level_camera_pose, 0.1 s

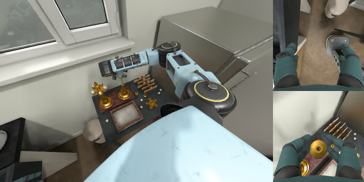R -113 472 496, 16 74 65, 97 0 -24, 38, tips 18 -27 131, 19 27 131, -19 29 131, -19 -29 131. L -482 555 -131, 0 100 0, 73 0 68, 112, tips 19 66 131, 19 -66 131, -19 -66 131, -19 66 131. Base. Head -43 55. Camera 765, 0 82 57, 100 0 0
R472618374516574565597500476038t500500500i500500500m500500500r500500500 L380639217500600500573500568112t500500500i500500500m500500500r500500500 B500500500 E500500

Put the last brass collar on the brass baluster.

Ri500501500m500477493r500523494
